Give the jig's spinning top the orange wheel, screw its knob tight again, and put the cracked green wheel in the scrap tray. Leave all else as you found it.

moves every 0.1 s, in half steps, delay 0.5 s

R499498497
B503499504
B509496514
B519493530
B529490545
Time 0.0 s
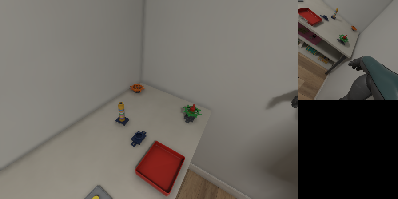C536 R672578350500600500419500558096t515488623i521606624m504606625r487607622l472604602e731464307

B538487557
B544485567
R494500498 B549484574
B551484577
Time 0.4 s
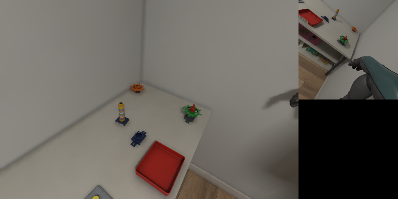C536 R666577353500600500417500555096t515488623i521606624m504606625r487607622l472604602e725464313

B551484577
B548484574
B544485568
B539487559
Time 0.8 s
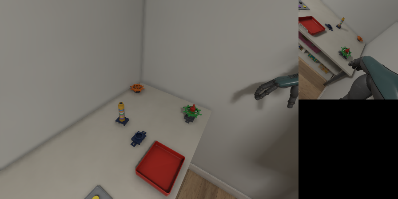C536 R627578367500600500408500539096t515488623i521606624m504606625r487607622l472604602e694464338

B532490548
B522492535
B512496520
hold
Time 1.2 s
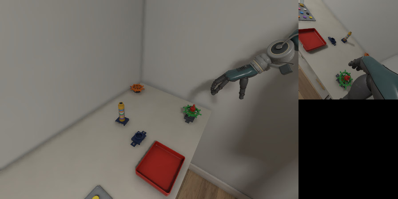C536 R581578373501600500402501518096t515488623i521606624m504606625r487607622l472604602e653463358

hold
hold
hold
hold
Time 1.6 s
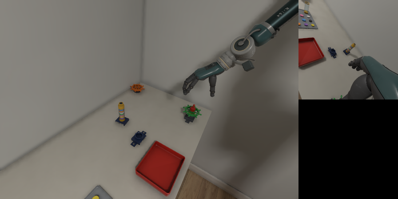C536 R557578371501600500400501508096t515488623i521606624m504606625r487607622l472604602e631463365

hold
hold
hold
hold
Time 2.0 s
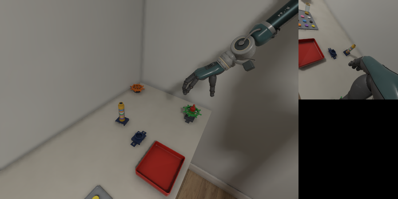C536 R559577371500600500400500508096t515488623i521606624m504606625r487607622l472604602e631464365

hold
Ri501500500r500494501l500499500
Ri502500500m501500500r500467498l502482507
Rm502500500r502438474l505451500
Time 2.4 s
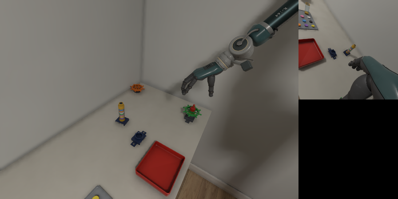C536 R558578371500600500400500508096t515488623i521606624m504606625r487607622l472604602e631464365

Ri502500500m502500500r502445453l507438474
Rr503469452l505456455
Rl503484459
Rl500499479
hold
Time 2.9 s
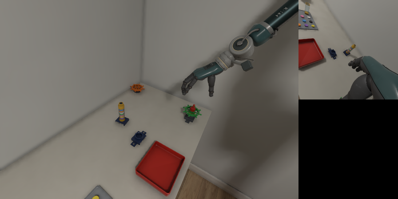C536 R558578371500600500400500508096t515488623i522605624m504606625r487585622l473594607e631464365

R501496503500492500500t500505501i500492501m500495500r500501496l501500498
R508490514500474500500t500510501i500486501m500489500
R513484522500454500500t500511501i500486500m500488500e558548494
R516484525500442500500t500513500i500489500m500488500
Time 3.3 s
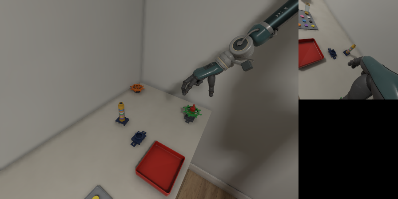C536 R558578371500600500400500508096t515488623i524605624m506606625r490540571l478539564e631464365

R515484523500434500500t500512500i500488500m500488500
R511484521500432500500t500513500i500494500m500488500
R512486519500432500500t500506500i500495500m500495500
R513486518500434500500t500505500i500498500m500495500
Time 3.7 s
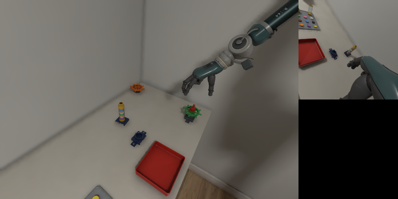C536 R559577373501600500400501496086t515495624i524594626m506599625r490540567l479539560e638469364

R511488517500434500500i500497500m500498500r500500499l500500499
R511488517500434500500t500513499i499493500m500493499r500500497l500500498e461530518
R511488517501434498500t500501500i500499500m500499500r500500499l500501500e457532518
R511488517501432498500i500501500l500500501
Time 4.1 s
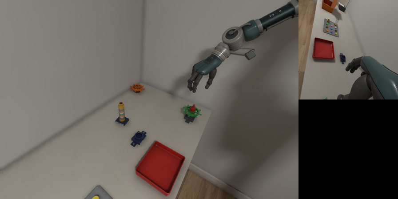C536 R562574379500600500412500452058t515510624i524582625m506584625r490540567l479539560e640477365

R511488515501432498500l500500501
R511488515500434500500
R513488518500434500500i500501500
R513488518501434498500
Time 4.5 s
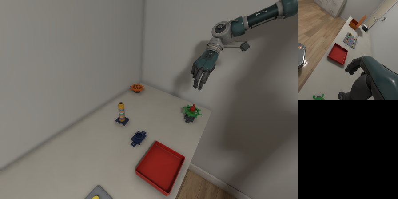C536 R564571383499600500444500417046t515518624i523577625m506579625r490540565l479539559e633482368

R513488518501434498500
R515486518501434498500
R516486521501434498500
R515484523500434500500
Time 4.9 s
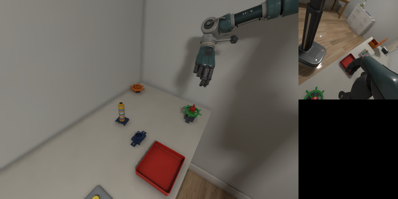C536 R566569387499600500488500401052t515513624i524580625m506581625r490540566l478539560e625485371

R515484523500438500500
R515484523500448500500
R513488518501462498500
hold
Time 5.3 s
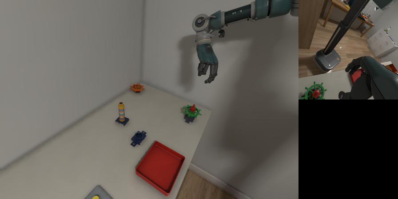C536 R569566391500600500535500406052t515513624i524580625m506581625r490540566l478539560e618488372

hold
R501498496502500501500
hold
hold
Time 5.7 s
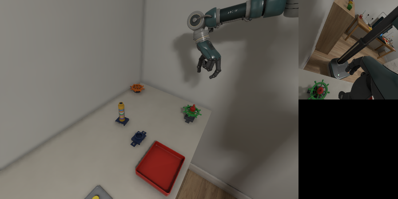C536 R572563396500600499569500428052t515513624i524580625m506581625r490540566l478539560e616489372

R503500497
R503508497e497516501
R501520496e496528500
R501532498e496540500
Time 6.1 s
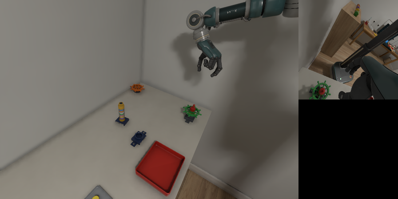C536 R572563397500600500573500432052t515513624i524580625m506581625r490540566l478539560e616489372

R501542498e496546500
R501554496e494552500
R501558496e491554501
R503554497e493552502
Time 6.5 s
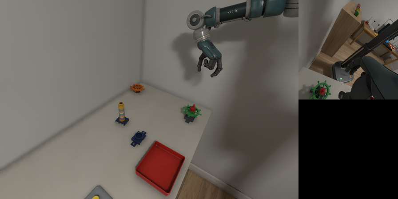C536 R572564397500600500573500432052t515513624i524580625m506581625r490540566l478539560e616491372

R503546497e496550500
R501546496e496550500
R501546496e496550500
R501544498e496550500
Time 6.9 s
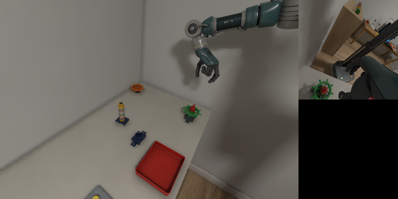C536 R572574397500600500573500432052t515513624i524580625m506581625r490540566l478539560e616501372

R503546499e496550500
R503544499e496550500
R501544496e496550500
R501546496e496550500
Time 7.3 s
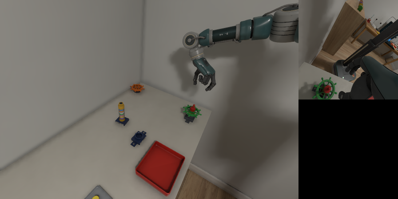C536 R572585397500600500573500432052t515513624i524580625m506581625r490540566l478539560e616511372

R501546496e496550500
R501546496e496550500
R501540498e497548501
R503532499e500546500
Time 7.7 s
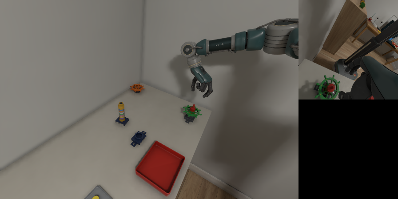C536 R572595397500600500573500432052t515513624i524580625m506581625r490540566l478539560e616520372

R503518499e500532500
hold
R501500496
hold
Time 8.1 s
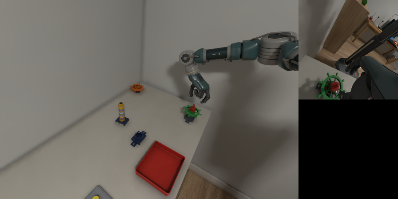C536 R572604397500600500573500432052t515513624i524580625m506581625r490540566l478539560e616530372

hold
hold
R498516499
R498532499
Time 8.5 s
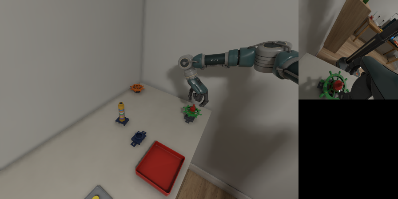C536 R572608397500600500573500431052t515513624i524580625m506581625r490540566l478539560e616534372

R498546499
R499548497
R501542498
R501530498
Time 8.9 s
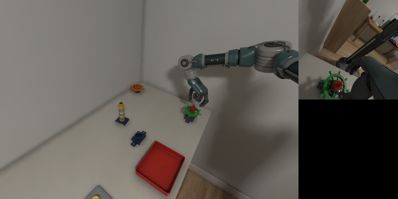C536 R572608397500600500573500431052t515513624i524580625m506581625r490540566l478539560e616534372

R501516498
hold
hold
hold
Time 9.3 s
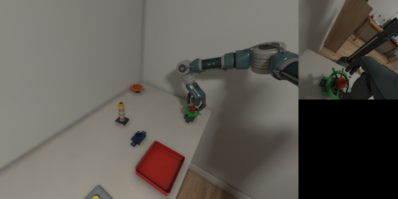C536 R572617397500600500573500431052t515513624i524580625m506581625r490540566l478539560e612536372

hold
R503498497
R504496495
hold
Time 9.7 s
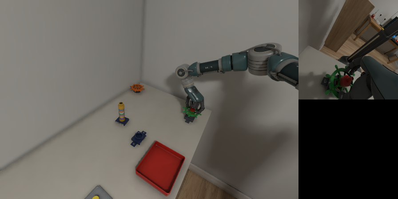C536 R571620398500600500573500431052t515513624i524580625m506581625r490540566l478539560e611537372

R501498496
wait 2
R501500496
R501504496
R503508497
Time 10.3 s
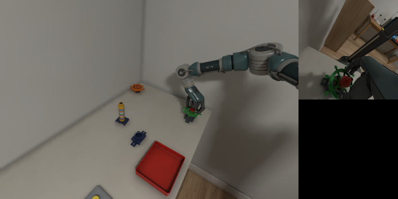C536 R572620397500600500573500432052t515513624i524580625m506581625r490540566l478539560e611537372

R503510499
R501510498
R501498496
R501498498
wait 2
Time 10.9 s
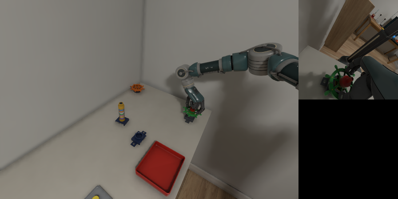C536 R572622397500600500573500431052t515513624i524580625m506581625r490540566l478539560e611537372

hold
Rm501499500
Rt500504500i500497500m500497500
R501496498t500506500
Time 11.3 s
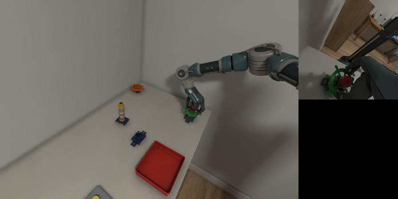C536 R572621397500600500573500431052t515513624i524580625m506581625r490540566l478539560e611537372

R500492500t501513499i500494500m500494499r500500498l501501498
Rt501520497i499490499m500490498r500500497
Rt501519496i499489498m500490498l501500497
Rt499498501i500497500m500498501r500500502l500499502
Rt499491502m500498502
Rt499498501i500500501m500500501r500500502l500500502
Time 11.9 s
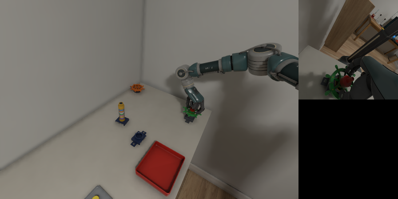C536 R572621397500600500573500432043t515519624i524577625m506577625r490540565l478539559e611537372

Rt501511497i500495499m500495498r500501498l500501498
R501498498t502521495i499490498m500492497r500500497l501500497
Rt500498501i501497501m500496501r500500501l500500501
Rt500500501i500499500m500499500r500500502l500500502
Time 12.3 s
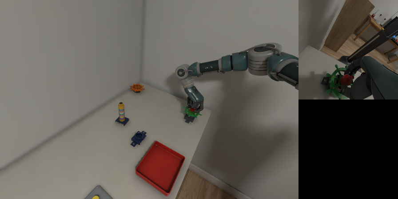C536 R571621398500600500573500432030t515526624i523570625m506570625r490540565l479539559e611537372

Rt500508498i500496499m500497499r500500499l500500499
Rt501519494i499494498m500494497r500500497
Rl501501497
Rt501518494i499491498m499491497r500500497l501501497
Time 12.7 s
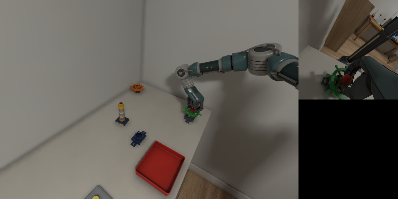C536 R571621398500600500573500431023t516529624i523567625m506567625r490540564l479539558e611537372

Rr500500497
Rl500500498
Rm500491497r500501497l500500498
hold
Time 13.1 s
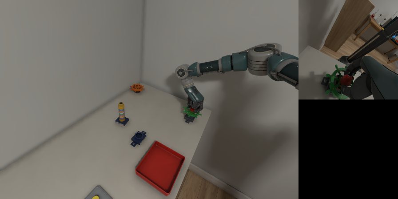C536 R571621398500600500573500431022t516530624i524567625m506567625r490540563l479539557e611537372

Rr500501497l500501498
hold
hold
R503498499500454500500r500501499l500501499
R502498501500408500500
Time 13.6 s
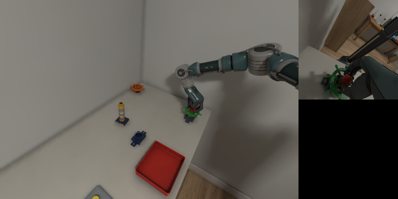C536 R571621398500600500573500431021t516530624i524566625m506567625r490541559l479540554e611537372

R501498498502382501500
R503498499502382501500t497518495m501494498r499501499
R502498501502382501500
R503498499500382500500t496518494
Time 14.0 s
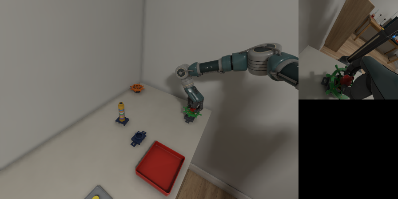C536 R571621398500600500580500439021t516530624i524566625m506566624r490541557l478541552e611537372

R503498499500382500500
R503498499502382501500t500518494m500491497e560464488
R503498497502382501500
R505498498502382501500
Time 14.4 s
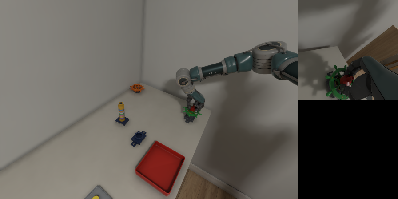C536 R571621398500600500598500518021t517530624i524566625m506566625r490543556l478542551e616534372

R504498500502382501500e566448473
R504498500502390501500
R503498499500428500500
Rt502513496i499495498m500493497
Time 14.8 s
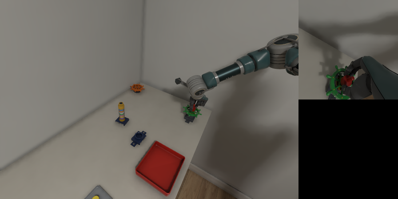C536 R571620397500600500552501585021t514530624i524565625m507567625r489543556l478542551e627526370

R499500502t500505499i499498499m500497499
Rt500499500i500501500m500501500
Rt499499500
Rt500499500i500502500m500502500
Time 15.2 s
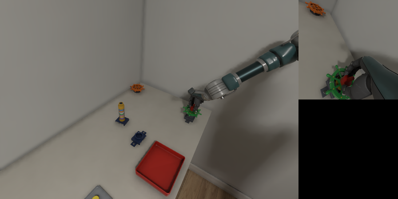C536 R572620397500600500483500599021t515530624i524565625m507567625r489543556l478542551e638517365

Rt500498500i500503500m500503500
Rt500494500i500506500m500506500r500499501l500499501
Rt500488499i500509500m500509500r501497503l500500503
Rt500489500m500506500r500498506l500499504
